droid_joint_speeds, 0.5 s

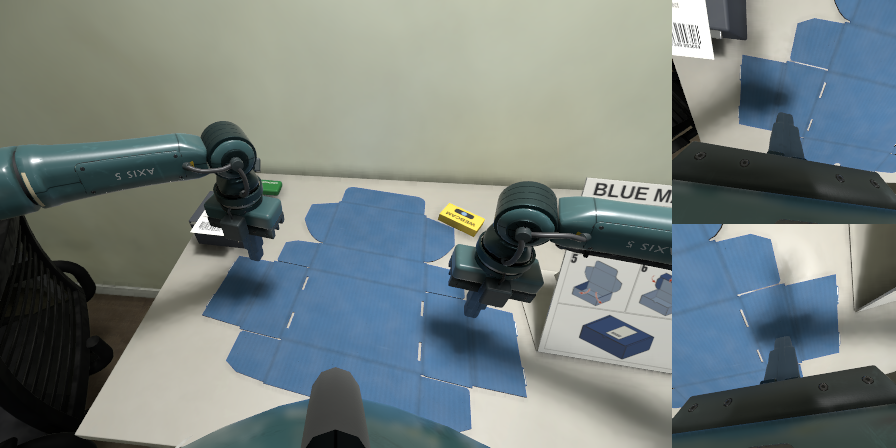R joints 80 57 -96 119 -101 81 -101, 382 -224 82, 0 0 -100, -26 -96 0, 0. L joints 87 35 -96 96 -94 83 -135, 478 144 112, 0 0 -100, -27 -96 0, 0. Torso joints 381. Base. Head 0 44. Camera 112 0 533, 72 0 -69, 0 -100 0

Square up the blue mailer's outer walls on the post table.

[-0.05, 0.00, -0.02, 0.00, -0.05, -0.04, 0.01, 1.00, -0.05, 0.00, -0.02, 0.01, -0.05, -0.05, 0.01, 1.00, 0.000, 0.000, 0.000, 0.000, 0.00, 0.00]
